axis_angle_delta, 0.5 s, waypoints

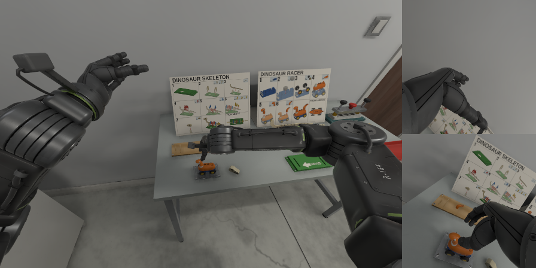R 518 -93 110, 4 23 -97, 98 -20 -1, 33, tips 12 17 105, 20 62 106, 6 62 106, -8 35 52, -18 33 48. L 492 63 468, 52 -85 11, -85 -52 2, 81, tips 13 10 103, 18 -89 104, 3 -89 105, -11 -90 102, -24 -88 86. Base. Camera 135 -15 577, 72 -14 -68, -18 -98 0

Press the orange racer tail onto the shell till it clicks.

right position: 11.1 0.4 -3.7; rotation: 0.21 -0.07 0.98 7.8; gripper: 3.3; thumb: 0.0 0.0 0.0; index: 0.0 0.0 0.0; middle: 0.0 0.0 0.0; ring: 0.0 0.0 0.2; little: 0.0 0.0 0.2
left position: 0.1 0.0 0.0
base: 0.0 0.1 -0.1
